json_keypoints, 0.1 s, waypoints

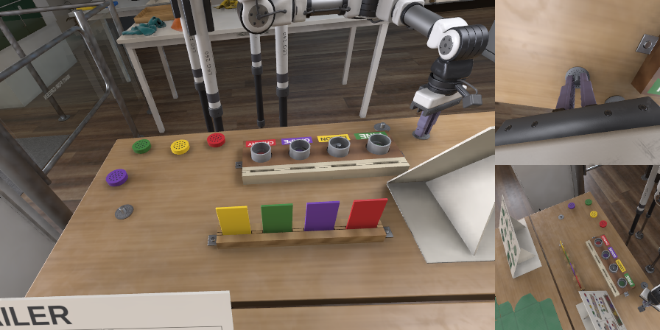R 716 261 18, 0 0 -100, 2 -100 0, 11. Base. Camera 1087 -356 478, -70 22 -68, 38 92 -9
{"arm": {"points": [716.8, 261.2, 138.3, 716.0, 276.2, 18.2, 716.6, 245.4, 18.3]}, "base": [0.0, 0.0, 0.000]}

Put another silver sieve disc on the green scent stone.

{"arm": {"points": [713.1, 251.9, 158.3, 712.3, 261.6, 38.2, 712.7, 241.6, 38.3]}, "base": [-0.7, 0.6, 0.000]}
